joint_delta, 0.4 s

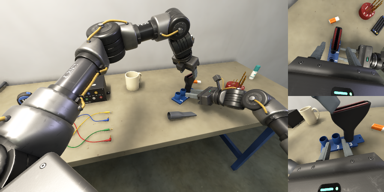R joints 73 2 -64 49 -42 10 -128, 720 130 50, 28 88 -39, 95 -30 1, 36. L joints 105 21 -92 69 -69 -5 -59, 744 170 146, 53 -16 -83, -29 -96 0, 66. Torso joints 614. Camera 122 46 472, 66 42 -63, 53 -85 0

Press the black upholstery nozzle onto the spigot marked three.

R502577534627458467551500 L555514494533465537530500 T499
